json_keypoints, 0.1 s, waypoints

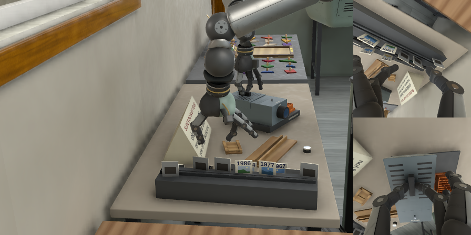R 350 -118 128, 1 -2 -100, -71 -70 1, 10, tips 0 -15 145, 23 77 145, 0 13 147, -23 77 145. L 559 491 194, 3 -27 -96, 99 10 0, 59, tips 0 39 145, 23 -102 129, 0 -37 146, -23 -102 129. Base. Camera 733 1723 702, -6 -94 -34, -100 8 -6
{"right": {"points": [349.5, -116.3, 248.0, 361.0, -107.9, 127.9, 339.4, -129.1, 128.2], "thumb": [0.0, -15.4, 144.8], "index": [23.0, 77.4, 144.9], "middle": [0.0, 12.6, 147.1], "ring": [-23.0, 77.3, 144.9]}, "left": {"points": [555.0, 524.1, 309.1, 597.9, 495.3, 193.8, 519.3, 487.2, 193.6], "thumb": [0.0, 39.3, 144.6], "index": [23.0, -102.3, 129.3], "middle": [0.0, -37.5, 146.3], "ring": [-23.0, -102.4, 129.0]}, "base": [0.0, 0.0, 0.000]}

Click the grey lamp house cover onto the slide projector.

{"right": {"points": [350.0, -116.2, 247.4, 365.4, -104.1, 127.2, 336.1, -132.7, 127.6], "thumb": [0.0, -21.7, 144.6], "index": [23.0, 82.4, 142.9], "middle": [0.0, 19.9, 146.8], "ring": [-23.0, 82.3, 142.9]}, "left": {"points": [555.6, 523.9, 308.6, 598.4, 495.2, 193.2, 519.6, 488.0, 192.9], "thumb": [0.0, 39.7, 144.6], "middle": [0.0, -36.9, 146.1], "ring": [-23.0, -102.7, 128.7]}, "base": [-0.1, -0.1, 0.000]}
